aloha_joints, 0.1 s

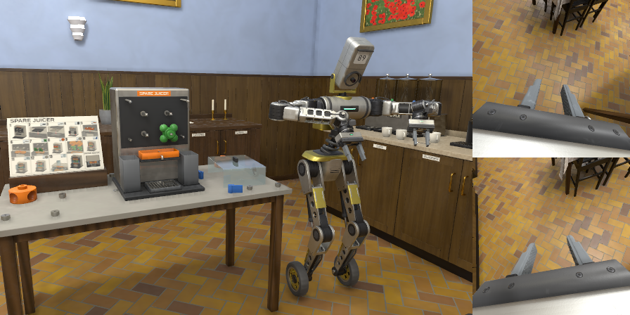R joints 91 61 -96 127 49 -71 74, 482 -220 236, 65 0 -76, 0 -100 0, 60. L joints 90 58 -84 122 72 -61 34, 479 142 286, 53 -36 -77, -56 -83 0, 40. Torso joints 405. Base. Camera 1759 -1241 565, -92 33 -21, 34 94 2
[1.565, 1.017, -1.463, 2.127, 1.251, -1.062, 0.594, 0.37, 1.581, 1.069, -1.670, 2.213, 0.850, -1.241, 1.285, 0.55, 0.405, 0.000, 0.000, 0.000]

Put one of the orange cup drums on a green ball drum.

[1.565, 1.018, -1.463, 2.130, 1.251, -1.062, 0.595, 0.37, 1.582, 1.070, -1.670, 2.216, 0.850, -1.243, 1.286, 0.55, 0.405, -0.046, 0.000, -0.001]
